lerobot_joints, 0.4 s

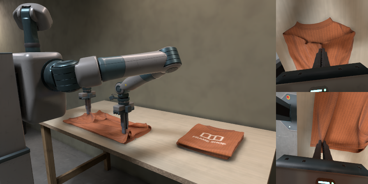R joints 100 37 -124 130 -102 64 4, 444 -175 55, 0 0 -100, 100 -1 0, 7. L joints 91 54 -109 108 85 -73 -36, 563 324 54, 0 0 -100, 100 -1 0, 3. Torso joints 708. Base. Camera -356 -938 503, 76 62 -19, 63 -78 -3
{"right_j1.pos": 100.4, "right_j2.pos": 37.1, "right_j3.pos": -123.8, "right_j4.pos": 130.3, "right_j5.pos": -102.4, "right_j6.pos": 63.8, "right_j7.pos": 4.2, "right_grip.pos": 6, "left_j1.pos": 91.0, "left_j2.pos": 53.8, "left_j3.pos": -108.8, "left_j4.pos": 108.1, "left_j5.pos": 84.7, "left_j6.pos": -72.6, "left_j7.pos": -35.7, "left_grip.pos": 2, "t1.pos": 708.0, "forward.pos": 0.0, "left.pos": 0.0, "turn_left.pos": 0.0}

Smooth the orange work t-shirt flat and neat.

{"right_j1.pos": 100.8, "right_j2.pos": 37.3, "right_j3.pos": -123.5, "right_j4.pos": 130.0, "right_j5.pos": -101.7, "right_j6.pos": 64.0, "right_j7.pos": 3.4, "right_grip.pos": 6, "left_j1.pos": 91.1, "left_j2.pos": 53.2, "left_j3.pos": -108.5, "left_j4.pos": 106.9, "left_j5.pos": 85.0, "left_j6.pos": -72.8, "left_j7.pos": -36.2, "left_grip.pos": 0, "t1.pos": 708.0, "forward.pos": 0.0, "left.pos": -0.1, "turn_left.pos": 0.0}
